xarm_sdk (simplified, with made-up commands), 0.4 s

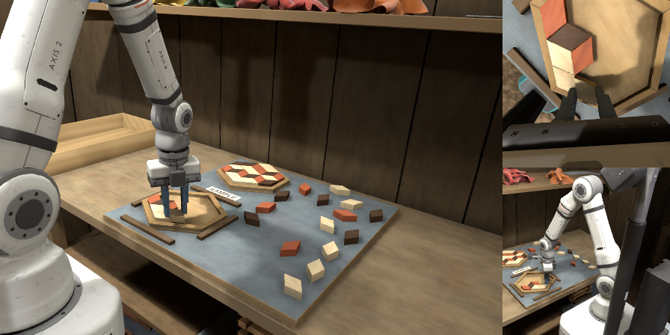R 432 73 60, 0 0 -100, 86 -51 0, 29. Base. Camera -115 -536 495, 75 55 -37, 60 -80 4
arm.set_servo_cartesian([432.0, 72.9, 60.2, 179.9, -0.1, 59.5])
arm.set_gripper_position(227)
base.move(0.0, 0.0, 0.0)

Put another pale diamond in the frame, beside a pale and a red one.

arm.set_servo_cartesian([430.8, 72.8, 54.5, 179.9, -0.2, 59.5])
arm.set_gripper_position(343)
base.move(0.1, 0.0, 0.0)
